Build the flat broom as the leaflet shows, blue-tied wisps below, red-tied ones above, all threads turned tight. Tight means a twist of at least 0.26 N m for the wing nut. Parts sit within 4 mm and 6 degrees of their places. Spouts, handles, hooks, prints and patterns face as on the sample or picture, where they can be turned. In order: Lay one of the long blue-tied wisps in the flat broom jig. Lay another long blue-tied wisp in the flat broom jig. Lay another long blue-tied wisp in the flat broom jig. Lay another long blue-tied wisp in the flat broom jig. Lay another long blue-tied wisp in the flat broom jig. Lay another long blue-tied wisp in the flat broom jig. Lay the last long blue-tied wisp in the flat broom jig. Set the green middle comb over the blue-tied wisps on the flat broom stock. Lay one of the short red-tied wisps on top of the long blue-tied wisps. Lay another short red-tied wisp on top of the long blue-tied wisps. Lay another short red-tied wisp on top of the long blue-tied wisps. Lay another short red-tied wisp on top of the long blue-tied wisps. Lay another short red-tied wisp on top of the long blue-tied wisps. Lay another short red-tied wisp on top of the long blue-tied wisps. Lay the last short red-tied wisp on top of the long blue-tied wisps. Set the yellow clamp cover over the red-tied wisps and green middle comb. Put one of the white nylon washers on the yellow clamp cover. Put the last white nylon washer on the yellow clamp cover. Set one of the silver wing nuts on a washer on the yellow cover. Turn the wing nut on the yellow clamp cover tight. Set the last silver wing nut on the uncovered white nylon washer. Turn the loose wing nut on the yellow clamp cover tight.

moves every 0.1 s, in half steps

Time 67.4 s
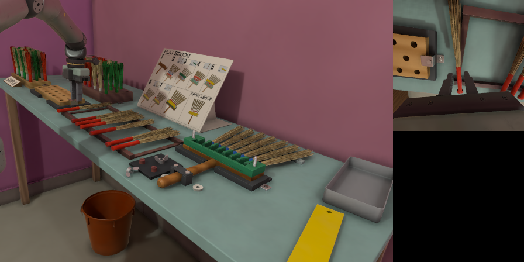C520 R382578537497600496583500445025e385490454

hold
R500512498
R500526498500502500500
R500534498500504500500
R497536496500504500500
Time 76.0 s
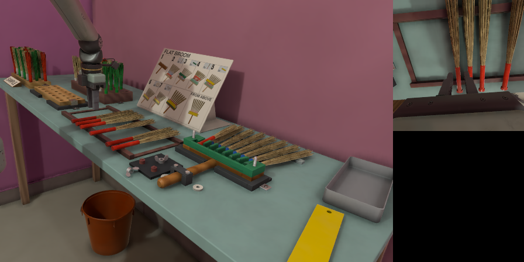C520 R408576509500600500570500429026e397467435

R498502500
hold
hold
R502514500
R502528498
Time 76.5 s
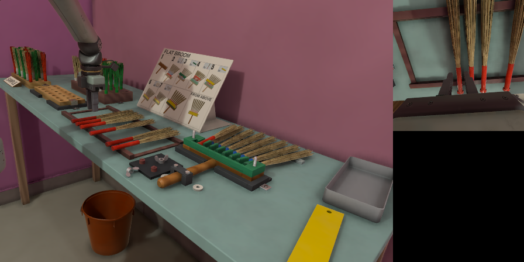C520 R408579509500600500570500429026e397468435

R500534498500502500500
R500532500
R500530500
R500524500
R500512500
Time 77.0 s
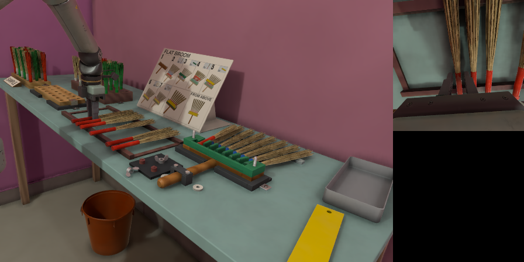C520 R408587509500600500570500428026e398472438

hold
R500500500
R500500500500500500475
hold
hold
hold
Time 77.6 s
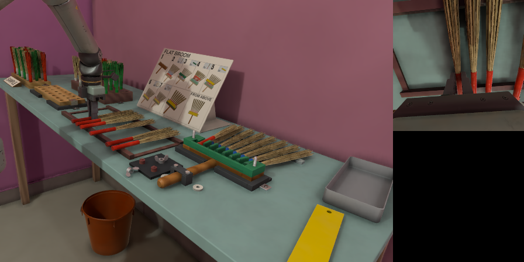C520 R408587509500600500570500428013e398472439

R500488500
R500466500
R511444494
R530426485500498500500
R552432473
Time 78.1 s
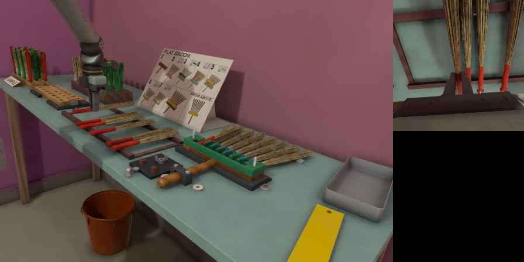C520 R411575508500600501570500429013e398466433

R570454460498496500500
R584478454
R589492451500496500500
R591500452
R591502452500498498500
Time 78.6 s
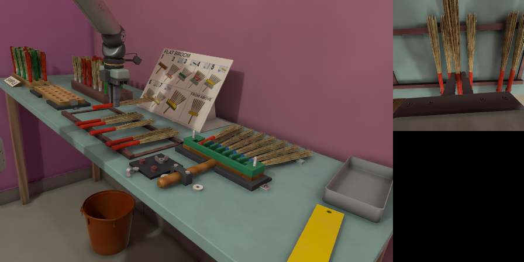C520 R434569495500600500572500431013e407462423

R592500454500498498500
R592500456500496500500
R594500456
R594502458500498500500
R595500460500496498500
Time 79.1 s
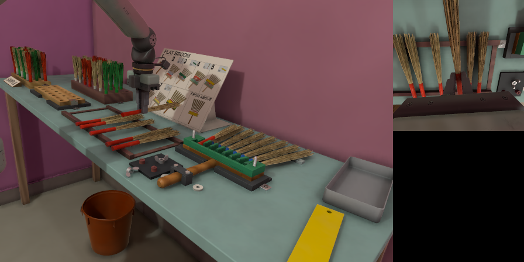C520 R460569483500600500574500433013e419465417

R595500462
R595500464500498500500
R598500466500496500500
R598500466
R596500468500498498500
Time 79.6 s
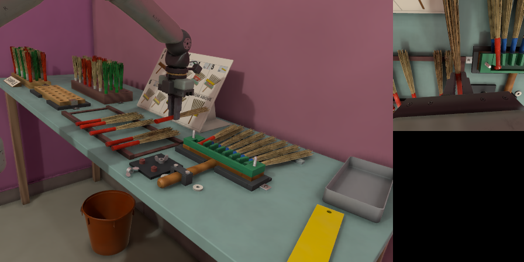C520 R488569473500600500576500435013e431474412

R598500470500498498500
R599502472500496500500
R597506474
R593514474502498498500
R575522477502496498500
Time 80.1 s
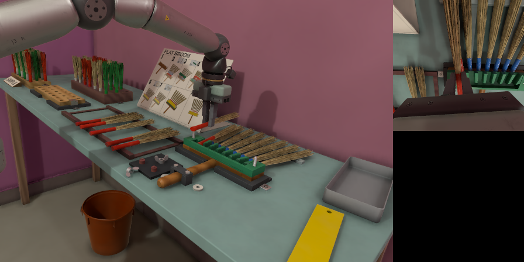C520 R515570465500600500578500437013e444494412

R550528484
R525524492
R508512499
hold
hold
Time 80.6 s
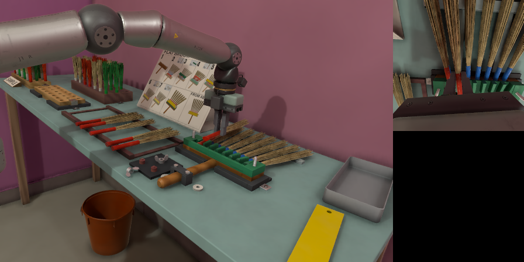C520 R522575463500600500579500438013e447504413

hold
R500514500
R500530500
R500536500
R500530500500500500510
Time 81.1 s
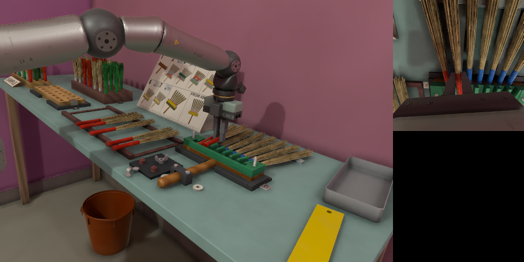C520 R522581463500600500579500438013e448506413

R500516500500500500506
hold
hold
R502496502
R502478502
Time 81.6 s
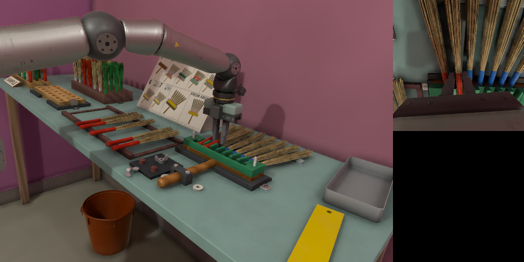C520 R522581463500600500579500438019e448507413

R494458503
R467448511
R439452522500502500507
R420470530502504500500e464410490
R410492533502504500500e462420492
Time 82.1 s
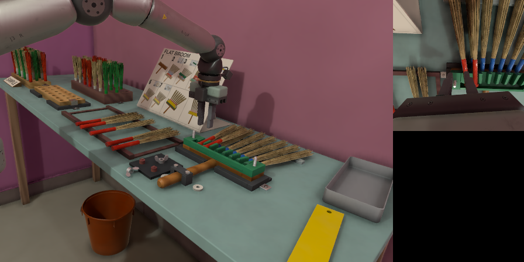C520 R507571468501600501578500437026e442490412

R404502534502504500500e460432501
R403502536502504498500
R405504536
R405504536502502500500
R407502536502504500500
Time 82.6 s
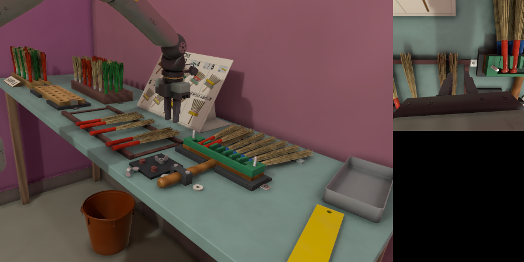C520 R481572478503600503575500434026e429473414

R407502536502504500500
R405504536502504500500
R404502534
R405502536500504500500
R407504536502504500500
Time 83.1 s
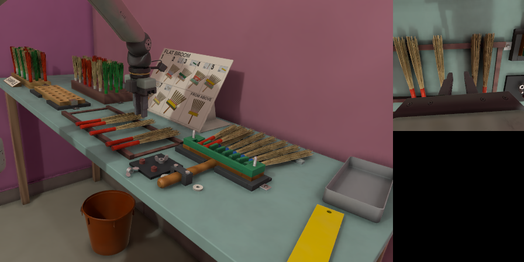C520 R454573488504600504573500432026e417465418

R405504536502504498500
R405500536502504498500
R405502536
R407504536502502500500
R408506533502504500500
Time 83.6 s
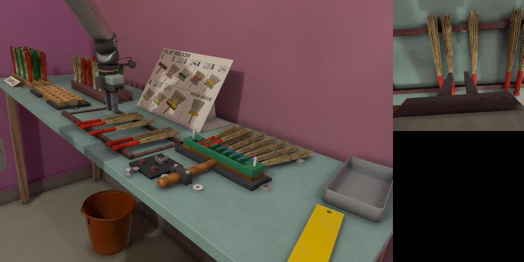C520 R427574498505600505571500429026e404461425

R414508532502504500500
R435514523
R458518515500502498500
R481512507
R494504503
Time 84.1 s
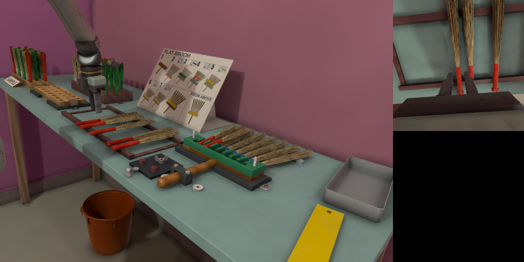C520 R414577502507600506569499428026e396462430

hold
hold
R500514500
R500526500
R502534502
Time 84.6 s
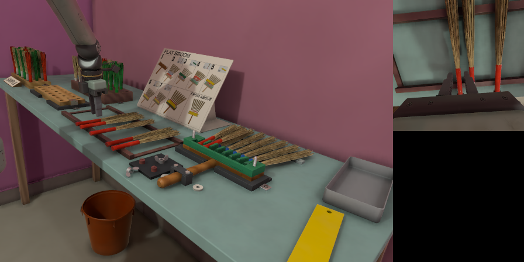C520 R414581502507600506569500428026e396463431

R502534502
R502530502
R502522500
R502512500
R500504500
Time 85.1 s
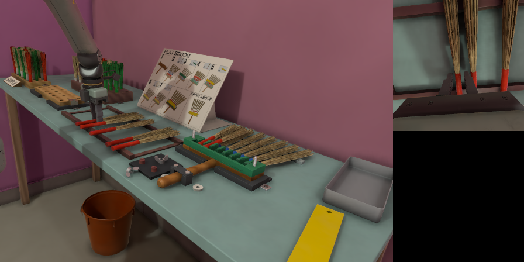C520 R415587503507600506569500428026e397467434

hold
R500500500500500500475
hold
hold
hold
R500486500
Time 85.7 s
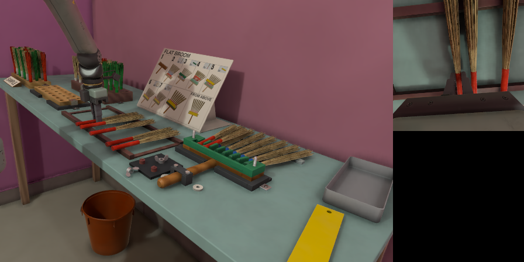C520 R415587503507600506569500428013e397467434

R500462500
R513438494
R538424484500498500500
R565432475
R586460466500498502500
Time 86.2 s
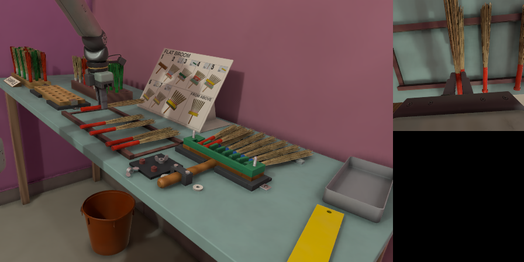C520 R423571499507600506570500428013e399459425

R597484462
R603496459500498500500
R603500459
R603502459
R603500459500498498500
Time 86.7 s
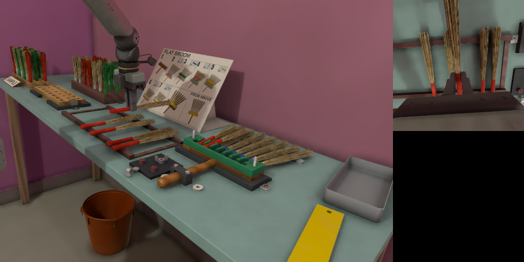C520 R451569488506600506571500430013e412461418

R602500457
R602500457500498500500
R603500459
R601500459
R601500459500498498500
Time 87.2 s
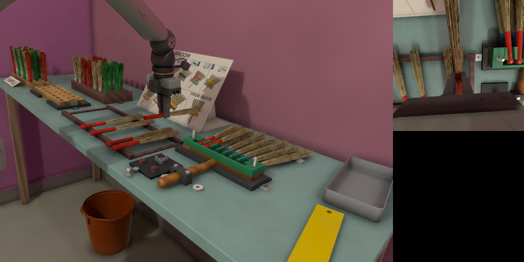C520 R480569477506600506572500431013e425468412

R603500459
R603500459500498500500
R601500459
R601502459
R601506461502498498500
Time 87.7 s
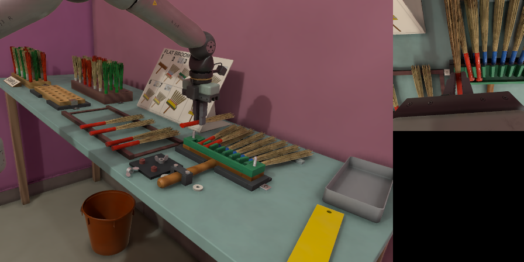C520 R508569465505600506573500432013e439481408

R599512461
R580520467
R553530479
R529526489
R510512496500498500500
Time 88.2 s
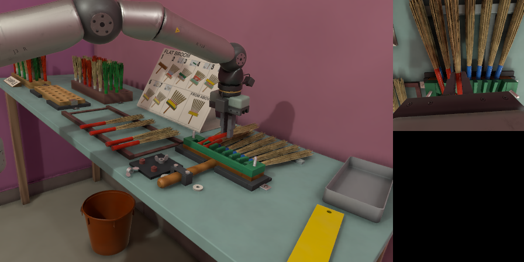C520 R527575458506600507574500433013e448498407

hold
hold
hold
R500516500
R500532500
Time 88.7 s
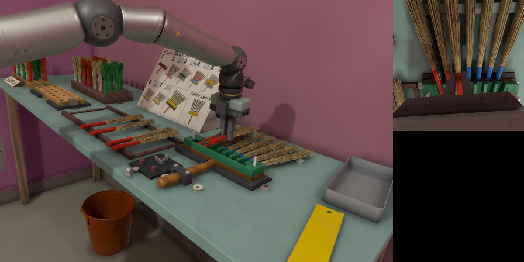C520 R527577458506600507575500433013e448499407

R500536502
R500528502500500500510
R500516500500500500506
hold
hold
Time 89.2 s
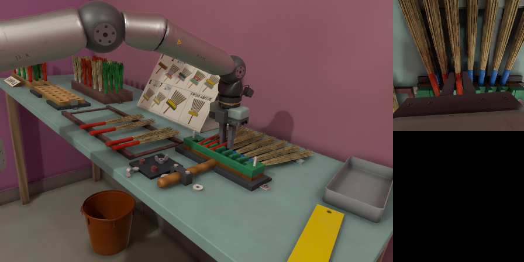C520 R527582458506600507575500433019e449502407

R500496500
R500478498
R494456499
R471440507
R446436519500502500507
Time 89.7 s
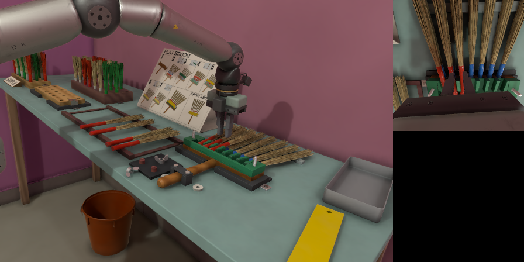C520 R523572459506600507574500433019e447495406

R424454529e463418494
R410484533500502500500
R406500534
R403502536498502500500
R403502536
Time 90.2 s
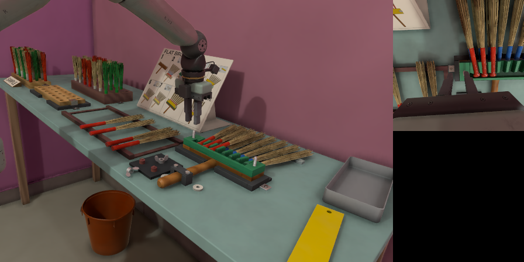C520 R497568468506600506573499432026e435475407

R403502536
R405502536500502502500
R405504536
R405502536500502500500
R405502536
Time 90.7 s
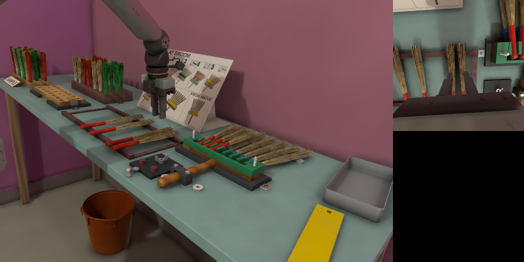C520 R470569478507600506572500430026e422465412

R405504536
R403504536500502502500
R403502536
R405502536
R404502534500502500500
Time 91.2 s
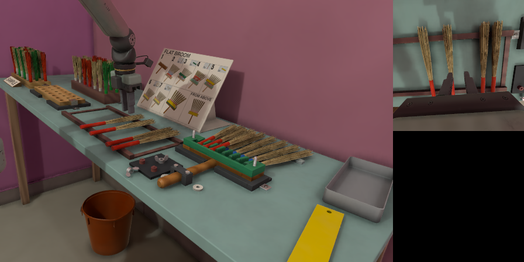C520 R443570488506600506571500430026e409459417

R402504534
R407512536
R416522532
R441528522500502500500
R465528512
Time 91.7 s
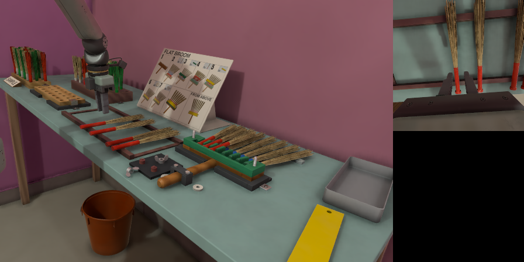C520 R422575496507600506570500428026e399459424

R485518505
hold
hold
hold
R500514502
R500528502
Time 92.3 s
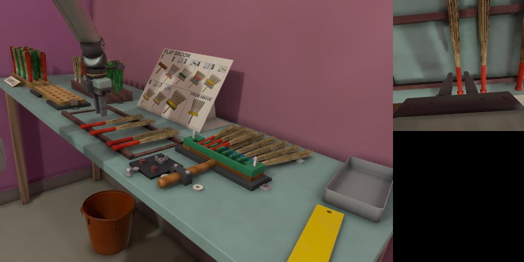C520 R420578496506600506570500428026e399460426

R500534502
R500532500
R500530500
R502524502
hold
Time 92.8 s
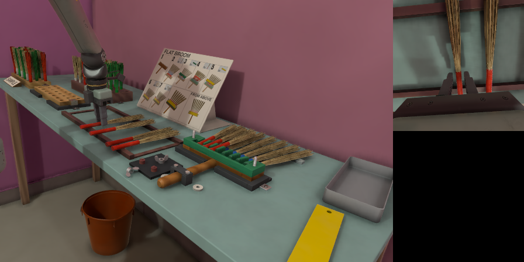C520 R420586496506600506570500428026e400464430

R500502500
R500500500500500500475
hold
hold
hold
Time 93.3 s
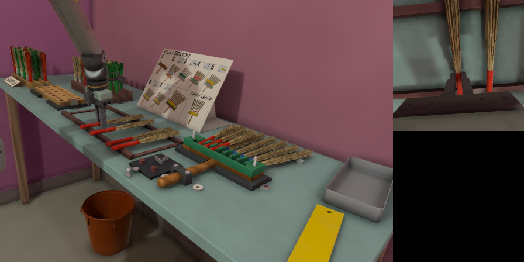C520 R421587496506600506570500428013e401465431

R500496500
R500474500
R504450497
R525430490
R551424479
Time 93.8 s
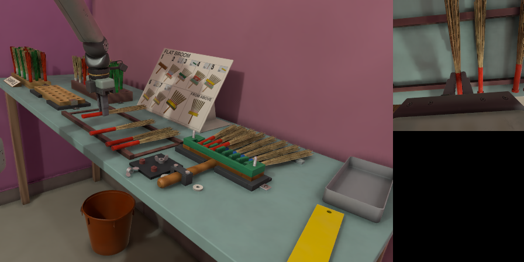C520 R424574495507600506570500428013e400460425

R576444469
R591474463
R601492461
R603498461
R601500459
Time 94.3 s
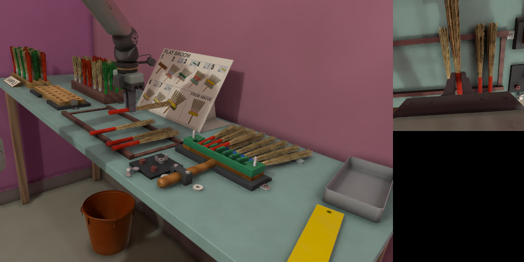C520 R451569485506600506570500428013e410459416

R601500459
R603500459
R603500459
R601502459
R601500459
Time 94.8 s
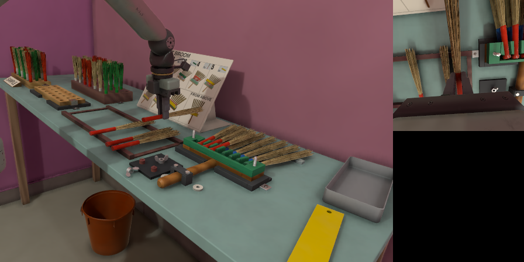C520 R479569473506600506570500429013e423465411

R601500461
R601500461
R601502459
R603500459
R601500459
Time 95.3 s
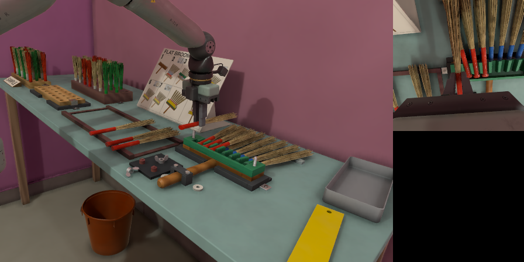C520 R508569462506600506570500428013e437477406

R601502459
R599508461
R593518464
R566526473
R540530483
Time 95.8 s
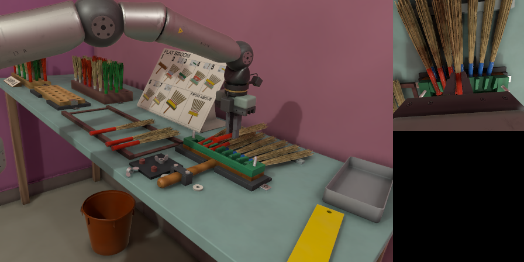C520 R531573453506600506570500428013e449499405

R519518495
hold
R500498500
hold
R500502500
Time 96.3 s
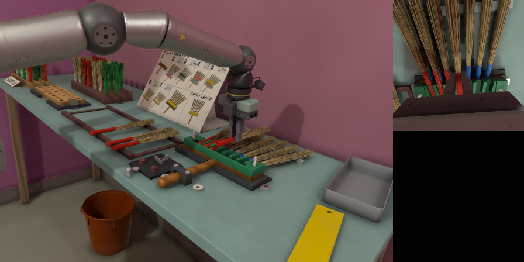C520 R532575452506600506570500428013e450503406

R500514502
R500528502
R500534500
R500530500500500500510
R500518500500500500506
